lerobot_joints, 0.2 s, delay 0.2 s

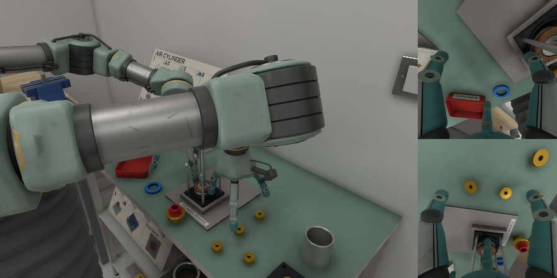R joints 95 32 -120 93 -110 76 62, 521 -201 54, 0 -4 -100, -92 40 -1, 142, tips 0 -82 147, 71 41 147, -67 39 148. L joints 84 10 -102 78 -123 93 -61, 532 17 54, 0 3 -100, -21 -98 -3, 142, tips 0 79 148, 71 -41 146, -71 -41 147. Torso joints 385. Base. Camera 81 -571 566, 60 63 -50, 71 -70 -3
{"right_j1.pos": 94.6, "right_j2.pos": 32.0, "right_j3.pos": -119.9, "right_j4.pos": 93.0, "right_j5.pos": -110.0, "right_j6.pos": 75.9, "right_j7.pos": 62.2, "right_grip.pos": 100, "right_thumb_x.pos": 0.0, "right_thumb_y.pos": -82.3, "right_thumb_z.pos": 147.0, "right_index_x.pos": 71.1, "right_index_y.pos": 40.8, "right_index_z.pos": 146.7, "right_middle_x.pos": -67.1, "right_middle_y.pos": 39.3, "right_middle_z.pos": 148.1, "left_j1.pos": 83.5, "left_j2.pos": 9.9, "left_j3.pos": -101.9, "left_j4.pos": 78.1, "left_j5.pos": -122.6, "left_j6.pos": 92.8, "left_j7.pos": -60.5, "left_grip.pos": 100, "left_thumb_x.pos": 0.0, "left_thumb_y.pos": 78.8, "left_thumb_z.pos": 147.6, "left_index_x.pos": 70.9, "left_index_y.pos": -41.2, "left_index_z.pos": 146.3, "left_middle_x.pos": -70.8, "left_middle_y.pos": -41.2, "left_middle_z.pos": 146.8, "t1.pos": 385.1, "forward.pos": 0.0, "left.pos": 0.0, "turn_left.pos": 0.0}

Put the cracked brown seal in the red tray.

{"right_j1.pos": 94.9, "right_j2.pos": 32.1, "right_j3.pos": -119.9, "right_j4.pos": 93.3, "right_j5.pos": -110.0, "right_j6.pos": 76.1, "right_j7.pos": 62.3, "right_grip.pos": 100, "right_thumb_x.pos": 0.0, "right_thumb_y.pos": -81.8, "right_thumb_z.pos": 146.9, "right_index_x.pos": 71.0, "right_index_y.pos": 40.7, "right_index_z.pos": 146.8, "right_middle_x.pos": -76.3, "right_middle_y.pos": 43.3, "right_middle_z.pos": 144.5, "left_j1.pos": 83.8, "left_j2.pos": 10.0, "left_j3.pos": -101.8, "left_j4.pos": 78.2, "left_j5.pos": -122.4, "left_j6.pos": 92.9, "left_j7.pos": -60.6, "left_grip.pos": 100, "left_thumb_x.pos": 0.0, "left_thumb_y.pos": 85.8, "left_thumb_z.pos": 144.8, "left_index_x.pos": 70.7, "left_index_y.pos": -41.2, "left_index_z.pos": 146.4, "left_middle_x.pos": -70.7, "left_middle_y.pos": -41.2, "left_middle_z.pos": 146.8, "t1.pos": 385.0, "forward.pos": 0.0, "left.pos": -0.1, "turn_left.pos": 0.0}
